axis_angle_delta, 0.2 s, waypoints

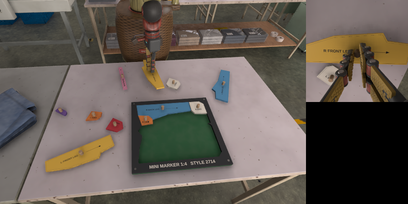R 396 50 874, 0 0 -100, -94 -33 0, 11. Base. Camera 1087 53 1401, -65 1 -76, 0 100 1

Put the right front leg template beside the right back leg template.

position: 3.0 1.4 2.0; rotation: -0.01 0.00 -1.00 10.0; gripper: 0.0
base: 0.0 -0.1 0.0
